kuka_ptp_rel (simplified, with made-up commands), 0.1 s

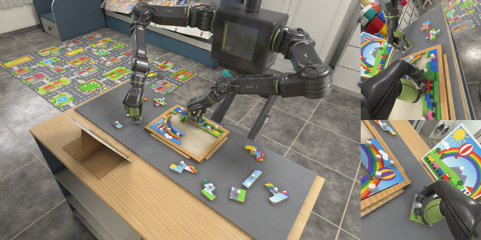R joints 99 48 -124 97 -112 30 -140, 546 -211 34, 0 1 -100, 91 42 0, 18, tips 15 31 124, 24 64 125, 6 64 125, -10 41 64, -21 39 58. L joints 93 33 -113 115 65 -35 29, 407 7 51, 0 -1 -100, -43 90 -1, 6, tips 15 -35 124, 24 -58 126, 7 -55 125, -10 -40 64, -21 -40 57. Torso joints 302. Base. Camera 1093 455 732, -60 -47 -65, -63 78 3

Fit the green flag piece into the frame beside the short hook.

R: GRIP(18.2)
R: SET_little({little_x -0.1, little_y 0.0, little_z -1.0})
L: PTP_REL {A1 -0.32, A2 -0.05, A3 -0.02, A4 -0.08, A5 -0.44, A6 0.05, A7 0.18}
L: GRIP(3.2)
